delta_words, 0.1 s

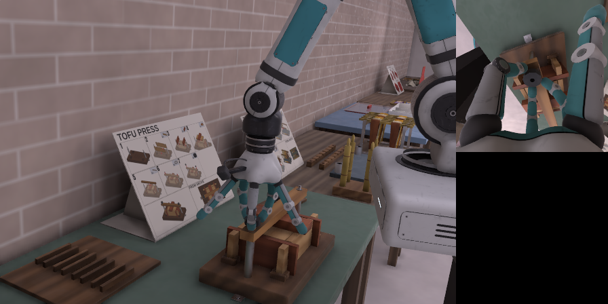R 80 393 931, 0 100 1, 17 -1 99, 36, tips 0 -26 146, 105 -34 136, 15 21 146, -15 22 146, -102 -33 138. Base. Camera 563, 2 26 96, 100 -7 0

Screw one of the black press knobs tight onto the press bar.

R down 1 ccw 27 open 1t500499500i503499497m501501500r499500500l491498492 B500500500
